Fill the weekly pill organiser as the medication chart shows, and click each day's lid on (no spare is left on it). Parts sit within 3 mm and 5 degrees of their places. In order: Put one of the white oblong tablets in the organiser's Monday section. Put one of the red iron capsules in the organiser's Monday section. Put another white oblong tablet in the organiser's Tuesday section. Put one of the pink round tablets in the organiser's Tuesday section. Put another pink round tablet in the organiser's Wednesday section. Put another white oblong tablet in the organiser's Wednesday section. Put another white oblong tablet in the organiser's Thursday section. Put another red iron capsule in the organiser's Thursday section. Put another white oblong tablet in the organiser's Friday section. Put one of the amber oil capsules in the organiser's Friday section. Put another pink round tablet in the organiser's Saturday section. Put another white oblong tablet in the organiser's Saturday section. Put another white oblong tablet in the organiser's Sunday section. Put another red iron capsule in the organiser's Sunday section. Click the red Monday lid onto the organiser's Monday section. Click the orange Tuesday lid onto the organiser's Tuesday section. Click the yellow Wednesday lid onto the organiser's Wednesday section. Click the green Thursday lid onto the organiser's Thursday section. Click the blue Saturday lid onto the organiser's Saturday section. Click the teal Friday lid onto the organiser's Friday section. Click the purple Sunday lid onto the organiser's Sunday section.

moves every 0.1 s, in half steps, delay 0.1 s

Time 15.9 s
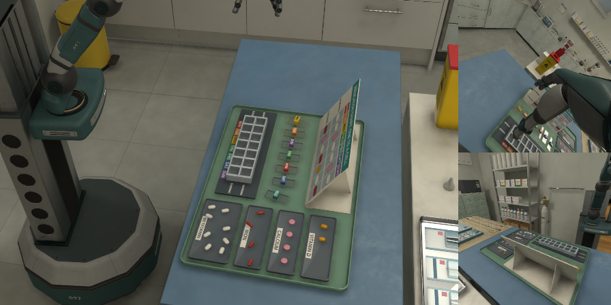C545 R513733625500600500600500492096t515488623i521606624m504606625e406724629

hold
Rm500498500
Ri498500500m500481499
Ri496500500m500456485
Ri495500500m501444462
Ri496500500m502457456
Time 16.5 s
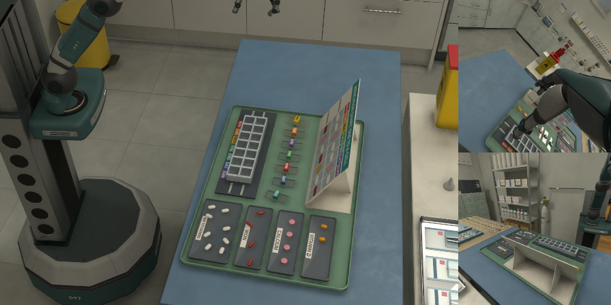C545 R513733625500600500600500492087t515488623i519605624m504575619e406724629

Rm502480467
hold
Rm501498493
Rt500501501i500498501m500500495
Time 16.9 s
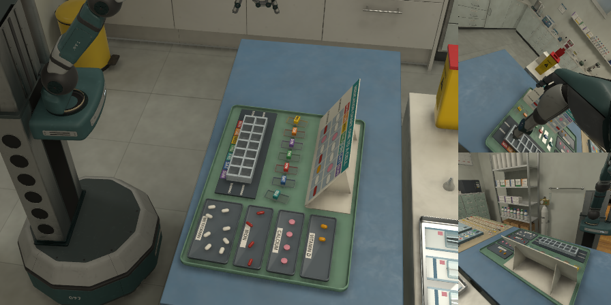C545 R513733625500600500600500492072t515488623i516605624m506544579e406724629

R492502491501504502500t500511502i500484500
R481504477505512503500t500512502
R468506462508520506500t500514501
R460508450511524509500i500489486
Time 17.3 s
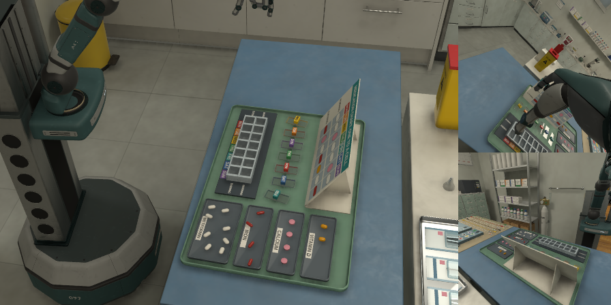C545 R510733622499600503599502486055t515497625i516590624m506544574e404722628

R451510439513530512500i500488484
R443512430515536511500t500501497i501490485
R437512422516542513500t500505493i501491493
R433512418517544514500t500510485i501490498
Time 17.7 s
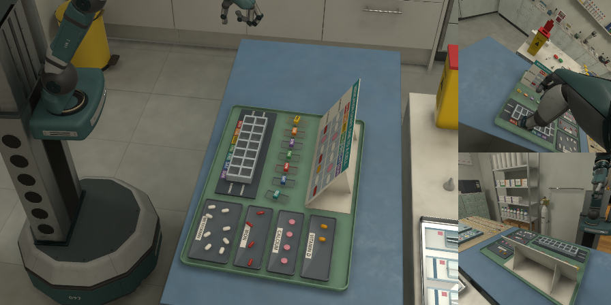C545 R499736609493599514593512464041t515504624i516577608m506544574e397718625

R432514414517546514500t500511484i501489500
R429514413516546513500t501510487i501495500
R429514413516548513500t501509494i500496500
R430516415516548513500t501510498
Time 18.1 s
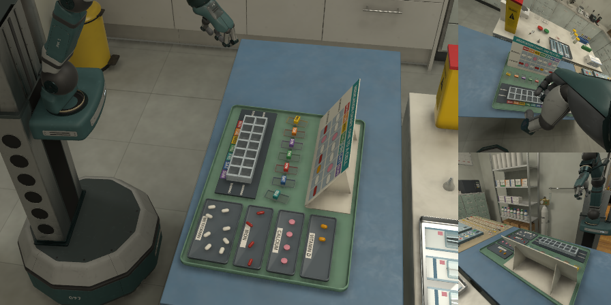C545 R485739593491595530574526438023t516517607i517567608m506544574e389715622

R430516415515550511500t500504500i500499500
R429514416515550511500t500500499i501497499m500500498
R430514418515548511500t501503500i500499500m500499500
R431514419513548510500m500500501
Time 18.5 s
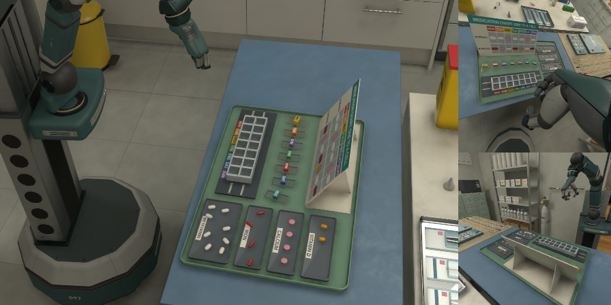C545 R469742575498590544541541418016t517523606i518564607m506544573e383713617

R435512424513546510500m500500501
R438512430512542508500t500500499
R447512438511538507500t500501499i501498499m500500499
R451510445509534508500t500501500i500501500m500500501
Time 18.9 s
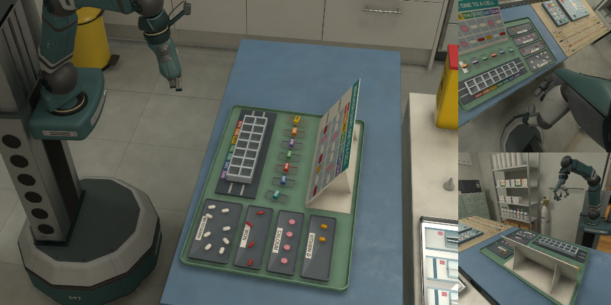C545 R458744562507586550514549414013t517526606i518565608m506543574e381714614

R457508453508530506500t500502500i500498499m500500499
R464508457507526505500t500503499i500497499m500500497
R469506466507522505500t500501500i500501500m500501500
R474504472505518503500m500500501
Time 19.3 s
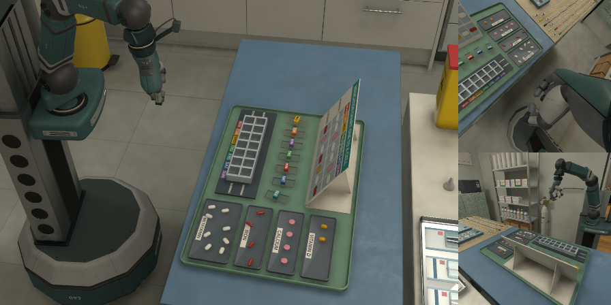C545 R450746553515583553493554416009t517529606i518562607m506543572e380714610

R483504480503512503500
hold
R499500498500500500500
hold
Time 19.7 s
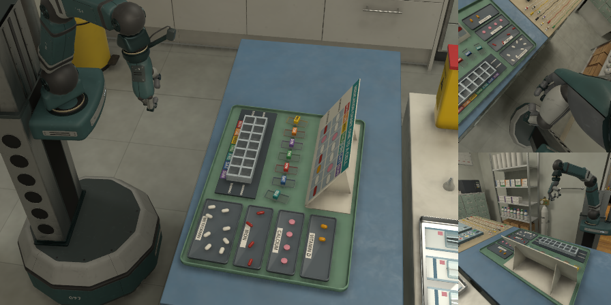C545 R447746550518583553487556418011t517529606i518565607m506543574e380715608

hold
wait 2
B501500499
B509500496
B522500491
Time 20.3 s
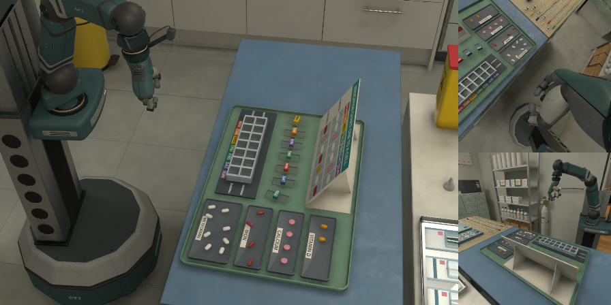C545 R447746550518583553487556418011t517529606i518565607m506543574e380715608

B537499484
B548499478
B557499475
R501500499 B560499475
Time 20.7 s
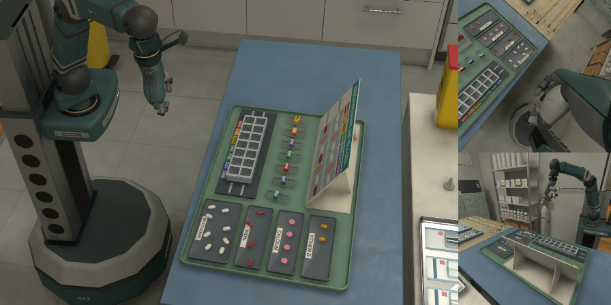C545 R457746544520583552483556419011t517529606i518565607m506543574e393715605

B561499473
B556499475
R497500500 B548499479
B536499484
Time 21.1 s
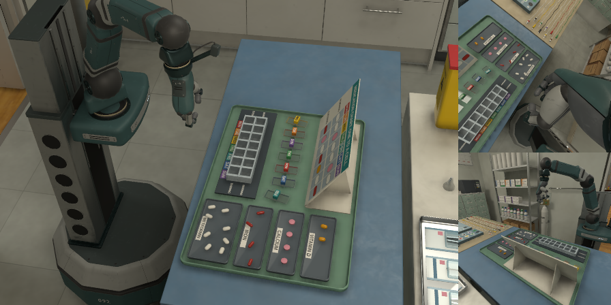C545 R477746531524583551477556420011t517529606i518565607m506543574e420715597

B522500490
hold
hold
hold
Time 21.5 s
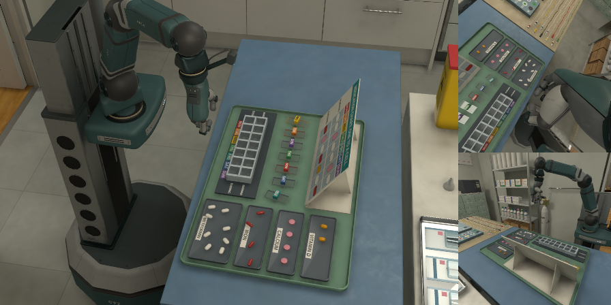C545 R482746527525583550475556421011t517529606i518565607m506543574e425715595

hold
hold
hold
R497518503497490500500
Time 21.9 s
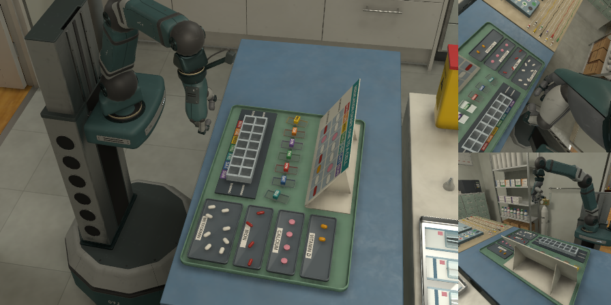C545 R482746527525583550475556421011t517529606i518565607m506543574e425715595

R495538506496480499500
R491552511494474500500
R489564512493468499500
R490576515492462501500
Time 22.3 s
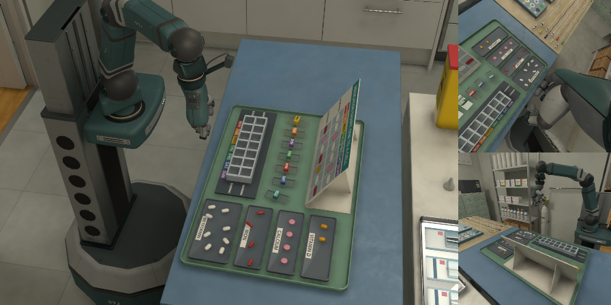C545 R481753529520584551485554417011t517529606i518565607m506543574e422713599

R487584518489456501500
R486590519489454501500
R484592518487452502500
R486586517487454502500
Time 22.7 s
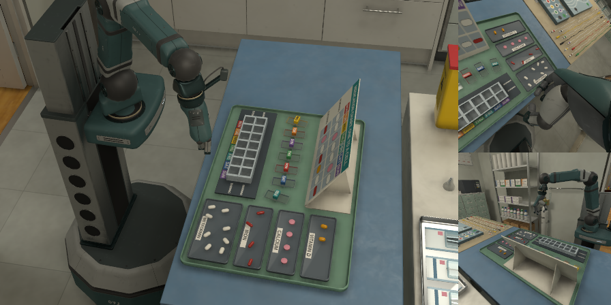C545 R477773533501588548515547413011t517529606i518565607m506543574e418711606

R487580518489458501500
R488570516490464502500
R491564513490468502500
R492554512493472502500
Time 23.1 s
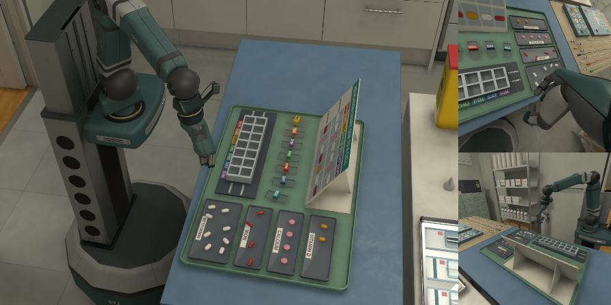C545 R474790536487591539540541418011t517529606i518565607m506543574e416710608

R492548512493476502500
R493538508493480502500
R495530506496484502500
R497518503497490500500
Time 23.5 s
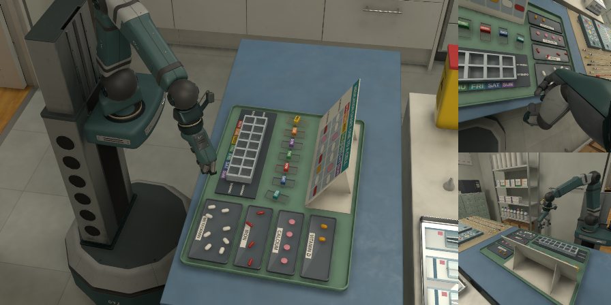C545 R473799537480593532552537423011t517529606i518565607m506543574e416710609

R499506502
R500500500500500500500
R500498500
hold
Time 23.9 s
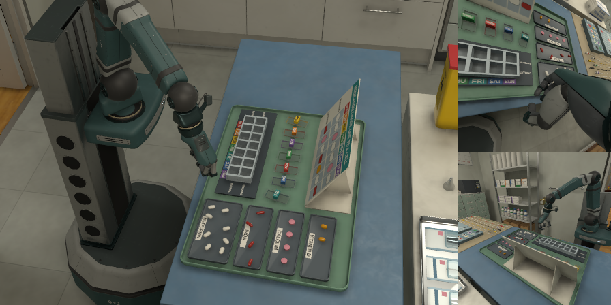C545 R472801538478593530555537425011t517529606i518565607m506543574e416710609

hold
hold
R501498496492506493500
R502498491488510487500
R502496489482514481500
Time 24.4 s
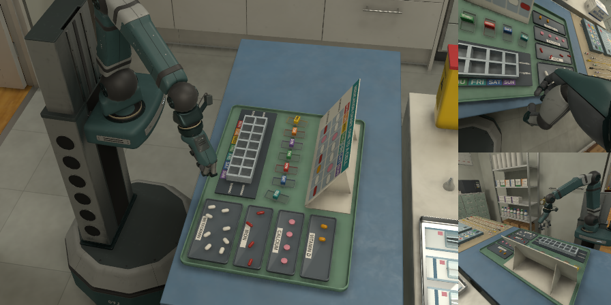C545 R472801537480594528554535423011t517529606i518565607m506543574e415710609

R503496484477516477500
R503494481474520472500
R504494480472520468500
R504496480472520465500
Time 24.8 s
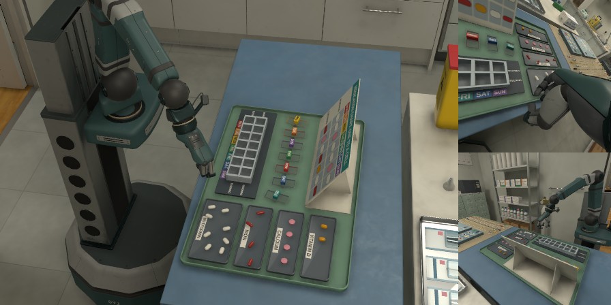C545 R474800533502599512547510412011t517529606i518565607m506543574e410709617

R504498480474518466500
R503498481477516469500
R504498483480514472500
R503498487481510476500
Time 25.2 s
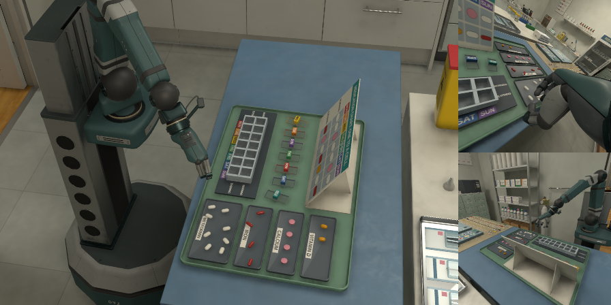C545 R476799528525596492534484408011t517529606i518565607m506543574e407708620

R502498489484508478500
R502500489487508481500
R502502491491506486500
R501500496494502492500
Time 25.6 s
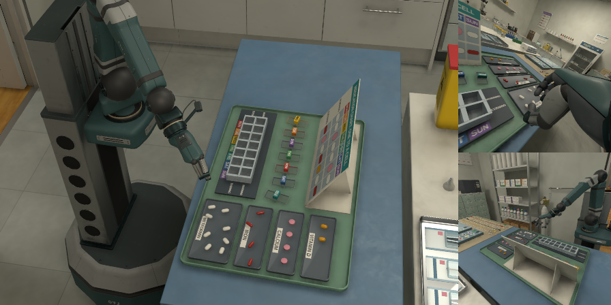C545 R477799526538591481526470408011t517529606i518565607m506543574e408708620

hold
hold
hold
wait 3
R505506491503498505500t500498500i499502500
